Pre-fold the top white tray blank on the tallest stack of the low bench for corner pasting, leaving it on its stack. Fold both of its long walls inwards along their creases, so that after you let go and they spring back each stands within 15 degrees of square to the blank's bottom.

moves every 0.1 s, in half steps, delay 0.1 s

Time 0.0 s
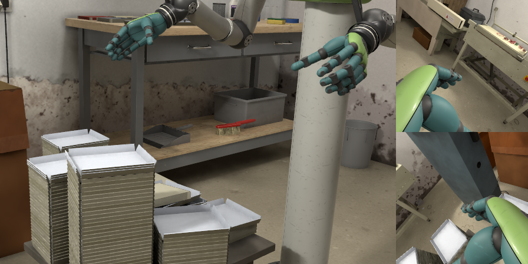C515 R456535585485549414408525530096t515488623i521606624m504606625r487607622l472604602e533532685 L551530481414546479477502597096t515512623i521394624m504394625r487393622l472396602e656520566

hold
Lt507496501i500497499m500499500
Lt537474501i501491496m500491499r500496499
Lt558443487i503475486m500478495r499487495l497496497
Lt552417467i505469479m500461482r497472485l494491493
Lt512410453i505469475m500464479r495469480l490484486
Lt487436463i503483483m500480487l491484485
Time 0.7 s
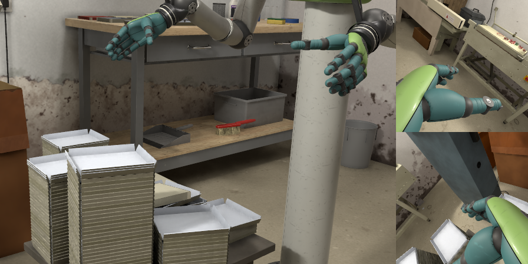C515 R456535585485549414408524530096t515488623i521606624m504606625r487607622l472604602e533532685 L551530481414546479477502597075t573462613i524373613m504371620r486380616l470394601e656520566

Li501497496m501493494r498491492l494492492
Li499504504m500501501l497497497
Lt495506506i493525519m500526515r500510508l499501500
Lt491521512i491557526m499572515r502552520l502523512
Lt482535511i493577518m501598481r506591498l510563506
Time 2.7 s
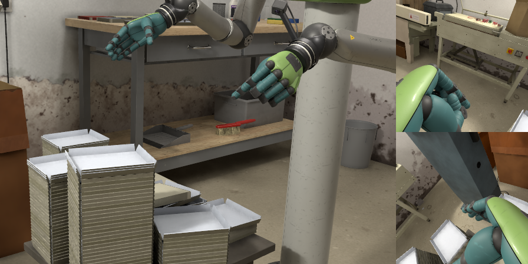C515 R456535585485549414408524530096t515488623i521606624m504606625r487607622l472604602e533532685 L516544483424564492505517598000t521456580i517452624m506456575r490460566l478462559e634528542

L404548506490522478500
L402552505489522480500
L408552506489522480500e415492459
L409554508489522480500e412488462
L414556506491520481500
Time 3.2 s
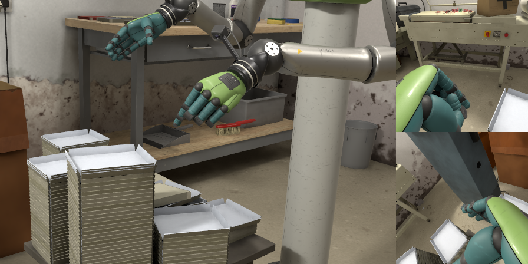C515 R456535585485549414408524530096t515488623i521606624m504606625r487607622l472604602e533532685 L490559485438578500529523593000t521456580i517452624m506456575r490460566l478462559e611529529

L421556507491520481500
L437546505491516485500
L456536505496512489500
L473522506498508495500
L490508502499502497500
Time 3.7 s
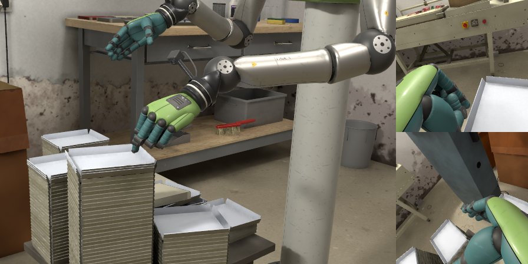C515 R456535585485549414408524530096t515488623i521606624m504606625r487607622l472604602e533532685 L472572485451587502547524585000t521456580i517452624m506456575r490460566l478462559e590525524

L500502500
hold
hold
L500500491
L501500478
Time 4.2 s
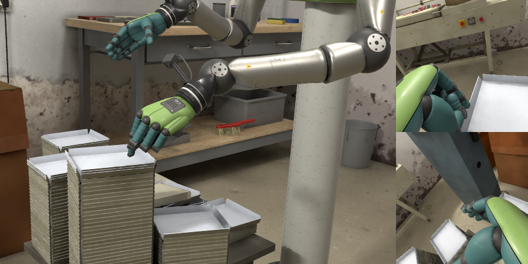C515 R456535585485549414408525530096t515488623i521606624m504606625r487607622l472604602e533532685 L471573485452588503548524584000t521456580i517452624m506456575r490460566l478462559e589525525

L500506476
L500518480
L497520492
L496518500
L496512505
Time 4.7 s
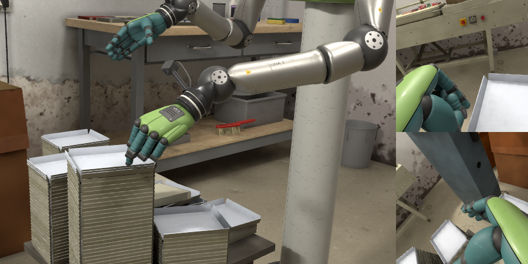C515 R456535585485549414408524530096t515488623i521606624m504606625r487607622l472604602e533532685 L470577481452588503548524584000t521456580i517452624m506456575r490460566l478462559e587524523

L497508507
L496504509
L495498511
L495496511i499496502
L496500509
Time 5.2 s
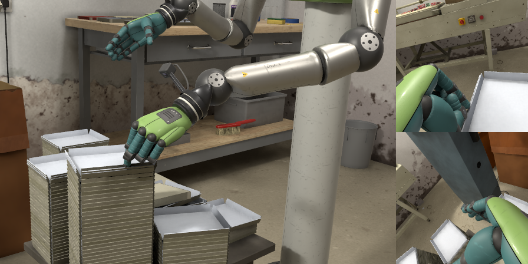C515 R456535585485549414408525530096t515488623i521606624m504606625r487607622l472604602e533532685 L469578483452587503548524584000t521456580i517452624m506456575r490460566l478462559e585524525

L496502509
L496502509i500500501
L496502509i500501500
L497502507i501503499
L498502505i501506498
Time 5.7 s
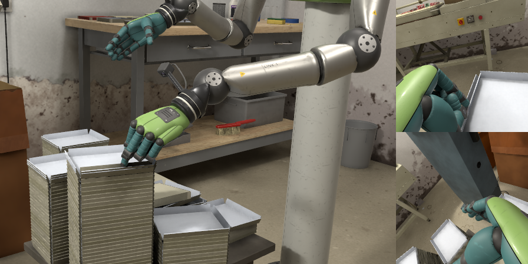C515 R456535585485549414408525530096t515488623i521606624m504606625r487607622l472604602e533532685 L468578485452587502548524584000t521456580i517448626m506456575r490460566l478462559e584525527

hold
L498498504i501507498
L499490506i501504499
L491478520i501504499
L479468543i500501500e493502510
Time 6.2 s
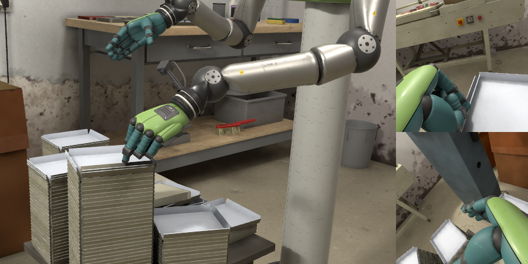C515 R456535585485549414408525530096t515488623i521606624m504606625r487607622l472604602e533532685 L468577487452588502548524584000t521456580i518454624m506456575r490460566l478462559e585525528

L468468563i499499500e484506521
L466476568i499498501e477508532
L464484574
L464486572e472506534
L474490554e480500520
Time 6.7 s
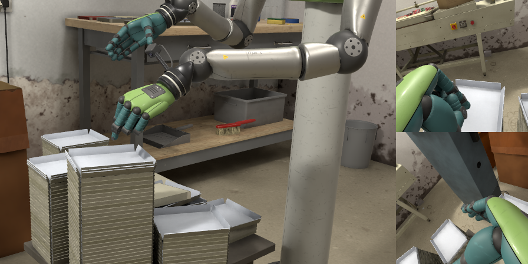C515 R456535585485549414408524530096t515488623i521606624m504606625r487607622l472604602e533532685 L460570502452588502548524584000t521456580i517453624m506456575r490460566l478462559e580527534

L490498522e493500506
hold
L500500500
hold
L496504509
L490510522
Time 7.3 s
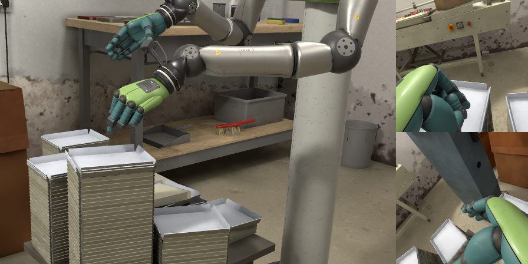C515 R456535585485549414408525530096t515488623i521606624m504606625r487607622l472604602e533532685 L456569509452587502548524585000t521456580i517453624m506456575r490460566l478462559e577527537

L486514531
L486516533
L489522526
L492528518
L496526509
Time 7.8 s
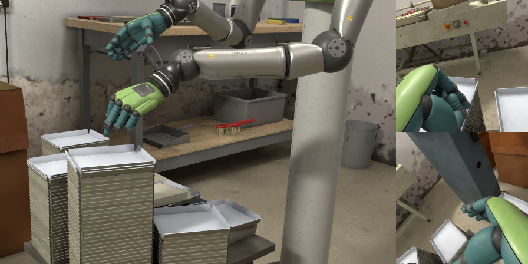C515 R456535585485549414408524530096t515488623i521606624m504606625r487607622l472604602e533532685 L453574516452588502548524584000t521456580i517453624m506456575r490460566l478462559e574528542

L500520500
L502514495
L503508493
L504502491
L506498487
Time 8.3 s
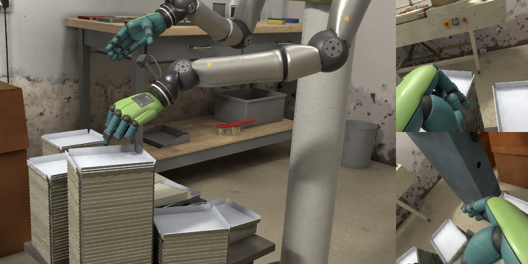C515 R456535585485549414408525530096t515488623i521606624m504606625r487607622l472604602e533532685 L453578517452587502548524584000t521456580i517453624m506456575r490460566l478462559e573528544

L506496487
L505500489
L503502493
L503502493
L503502493
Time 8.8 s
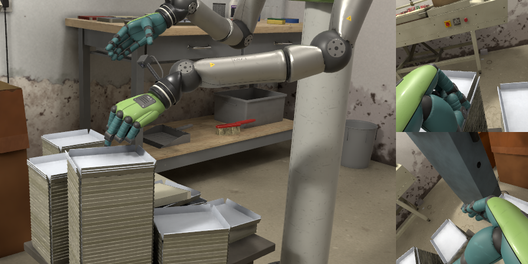C515 R456535585485549414408525530096t515488623i521606624m504606625r487607622l472604602e533532685 L454578514452588502548524584000t521456580i517453624m506456575r490460566l478462559e574528542

L503502493
L502502495
L502502496
L502496496
L502486496e506498487
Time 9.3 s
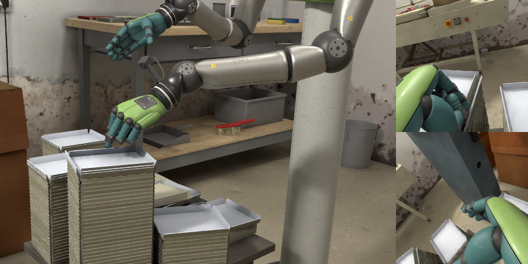C515 R456535585485549414408525530096t515488623i521606624m504606625r487607622l472604602e533532685 L455579512452587502548524584000t521456580i517453624m506456575r490460566l478462559e574528542

L506472496
L509458495e518498475
L527444492e536498463
L550434485e558500458
L571430478
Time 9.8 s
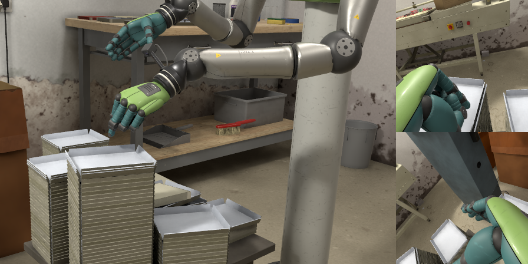C515 R456535585485549414408525530096t515488623i521606624m504606625r487607622l472604602e533532685 L457571511451587502548524584000t521456580i517453624m506456575r490460566l478462559e579528536

L578438477
L586446474
L591452472
L588458473e586480457
L581466474
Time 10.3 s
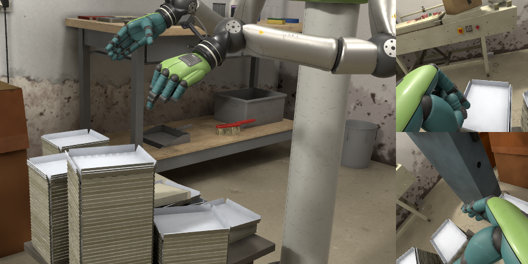C515 R456535585485549414408525530096t515488623i521606624m504606625r487607622l472604602e533532685 L480553505452587502548524584000t521456580i517453624m506456575r490460566l478462559e601527525

L569474478
L550480485
L531488489
hold
hold
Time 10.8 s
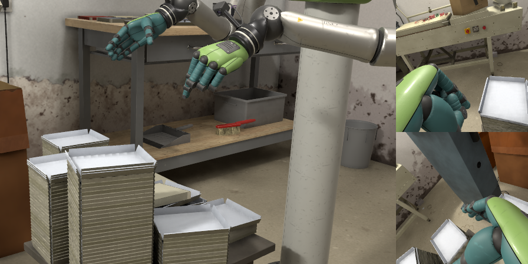C515 R456535585485549414408525530096t515488623i521606624m504606625r487607622l472604602e533532685 L496547500451587502548524584000t521456580i517453624m506456575r490460566l478462559e617522519

hold
L500500500t500500503i499496502m500500501
Lt499502518i499480504m499499513r500501506l500500502
Lt497520538i500464504m498485535r499496529l501502517
Lt495548540i503455501m498454547r498467553l498487541
Lt495553525i504460497m499441536r498438548l495453546
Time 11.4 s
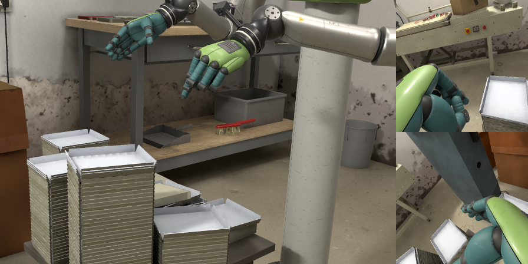C515 R456535585485549414408525530096t515488623i521606624m504606625r487607622l472604602e533532685 L496546500452587502548524584000t520458599i516438628m505455589r490462575l478463564e617522519

Lt498535507i504476496m500452515r499439526l491435526
Lt499516498i502486496r500462504l495448503
Lt500506498m500492499r500485498l501479495
Ll502491495
Ll501495497
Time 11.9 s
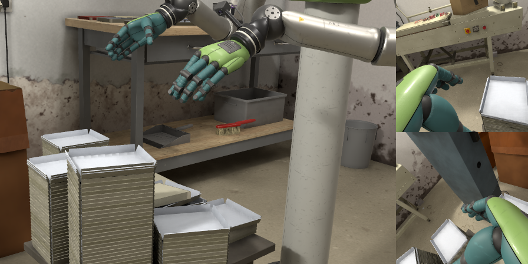C515 R456535585485549414408525530096t515488623i521606624m504606625r487607622l472604602e533532685 L496546500452587502548524584096t515510624i521400626m504395625r488396622l471401605e617522519

hold
Lt500501500
hold
hold
hold
hold
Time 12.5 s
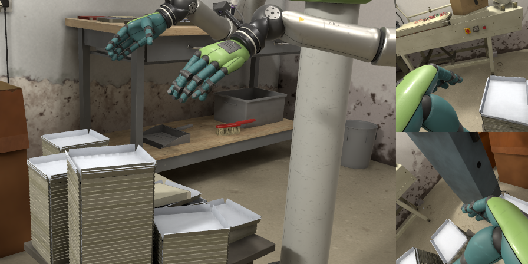C515 R456535585485549414408525530096t515488623i521606624m504606625r487607622l472604602e533532685 L496546500452587502548524584096t515513623i521399626m504394625r488393622l473398603e617522519

hold
hold
hold
hold
hold
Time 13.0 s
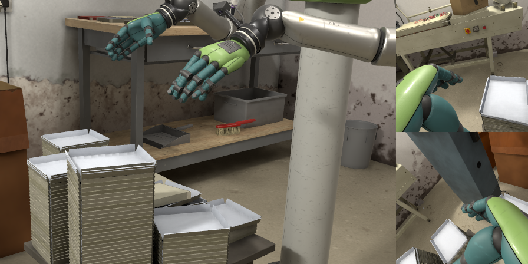C515 R456535585485549414408525530096t515488623i521606624m504606625r487607622l472604602e533532685 L496546500452587502548524584096t515513623i521399626m504394625r488393622l473398603e617522519

hold
hold
hold
hold
hold
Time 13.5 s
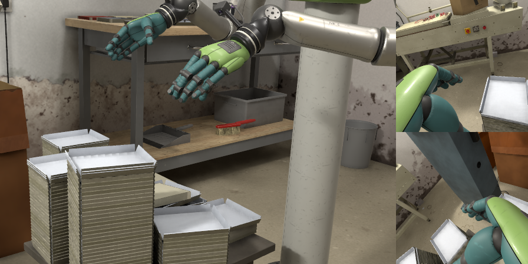C515 R456535585485549414408525530096t515488623i521606624m504606625r487607622l472604602e533532685 L496546500452587502548524584096t515513623i521399626m504394625r488393622l473398603e617522519

done
